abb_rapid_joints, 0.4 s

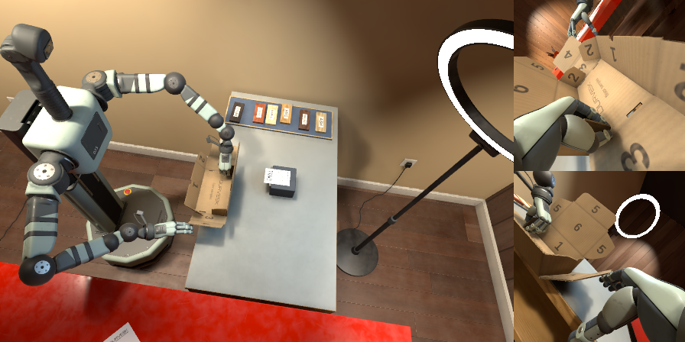R joints 80 77 58 126 -23 28 -101, 481 -229 936, 48 25 -84, 83 20 52, 81, tips 13 -11 103, 18 89 104, 3 89 105, -11 90 102. L joints 95 19 43 59 8 -41 -101, 588 97 874, 2 -2 -100, -12 99 -3, 0, tips 13 -31 103, 18 -41 103, 4 -41 104, -10 -43 102. Torso joints 770. Base. Camera 756 -631 2179, -1 50 -86, 99 14 7
T_ROB_R: MoveAbsJ [80.1,77.3,58.1,126.4,-22.7,28.1,-101.2], vmax, fine, tool0;
T_ROB_R: g_MoveTo 80.6;
T_ROB_R: Set_thumb [12.7,-10.8,103.0];
T_ROB_R: Set_index [17.5,88.8,104.3];
T_ROB_R: Set_middle [3.0,89.4,104.9];
T_ROB_R: Set_ring [-10.6,90.3,102.2];
T_ROB_L: MoveAbsJ [95.0,18.9,43.0,59.0,8.0,-41.3,-101.0], vmax, fine, tool0;
T_ROB_L: g_MoveTo 0.0;
T_ROB_L: Set_thumb [13.2,-30.5,103.5];
T_ROB_L: Set_index [17.7,-40.9,103.4];
T_ROB_L: Set_middle [4.2,-41.2,103.9];
T_ROB_L: Set_ring [-10.4,-43.0,101.5];
Set_torso [769.9];
Set_base [0.0,0.0,0.0];

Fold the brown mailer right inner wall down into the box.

T_ROB_R: MoveAbsJ [84.6,68.3,64.4,133.7,-11.4,45.2,-89.3], vmax, fine, tool0;
T_ROB_R: Set_thumb [12.6,-11.1,103.5];
T_ROB_R: Set_index [17.7,89.8,104.3];
T_ROB_R: Set_middle [3.6,90.1,105.5];
T_ROB_L: MoveAbsJ [93.1,18.1,42.7,57.0,7.6,-42.4,-101.6], vmax, fine, tool0;
T_ROB_L: Set_thumb [14.5,-48.5,96.5];
T_ROB_L: Set_index [17.0,-34.7,100.6];
T_ROB_L: Set_middle [3.8,-35.6,101.8];
T_ROB_L: Set_ring [-10.3,-42.3,101.2];
Set_torso [767.0];
